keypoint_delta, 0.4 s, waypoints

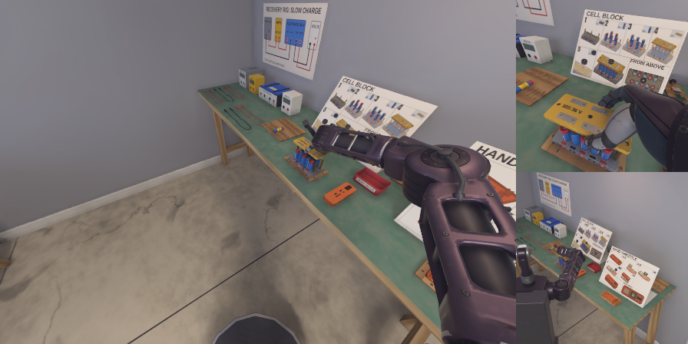R 221 420 564, -29 84 46, 85 1 53, 53, tips 13 7 105, 20 72 106, 5 73 105, -9 36 47, -18 35 43. Base. Camera 527, 0 70 72, 100 0 0

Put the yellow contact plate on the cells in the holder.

R500508499514500510488498494t502520498i500491499m500491499r500500500l500500500 B500500500
